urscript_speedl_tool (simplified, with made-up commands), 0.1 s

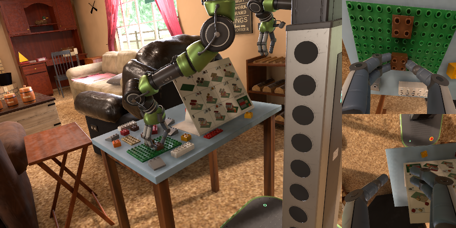R 444 171 1228, 0 100 0, -75 0 -66, 43, tips 0 -31 145, 12 29 147, -12 29 147. L -108 430 900, -4 100 -3, 80 5 60, 25, tips 0 21 144, 12 -21 146, -12 -21 146. Base. Camera 462, -4 33 94, 99 13 0

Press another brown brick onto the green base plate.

right: speedl(in_tool([0.000, 0.000, 0.000, 0.00, 0.00, 0.00]), a=5)
right: rq_move(167)
right: set_thumb([0.000, 0.000, 0.000])
right: set_index([0.000, 0.000, 0.000])
right: set_middle([0.000, 0.000, 0.000])
left: speedl(in_tool([-0.006, 0.007, 0.028, 0.00, 0.00, 0.00]), a=5)
left: rq_move(234)
left: set_thumb([0.000, 0.000, 0.000])
left: set_index([0.000, 0.000, 0.000])
left: set_middle([0.000, 0.000, 0.000])
set_base([0.000, 0.000, 0.00])
